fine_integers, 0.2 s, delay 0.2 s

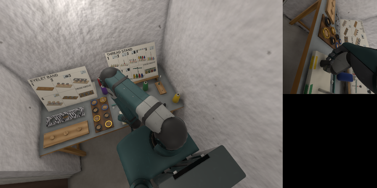R 387 97 49, 35 -30 -89, 65 76 0, 18, tips 15 30 124, 21 64 125, 4 62 125. Base. Camera 1 143 1021, 46 -23 -86, -44 -90 0
38715,9676,4862,9205,25174,-2259,1791,1492,2999,12445,2126,6374,12531,408,6205,12496,0,0,0

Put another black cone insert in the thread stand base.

38711,9677,4819,9193,25197,-2246,3427,1474,2190,12452,2120,7078,12529,407,7106,12495,2,-1,0
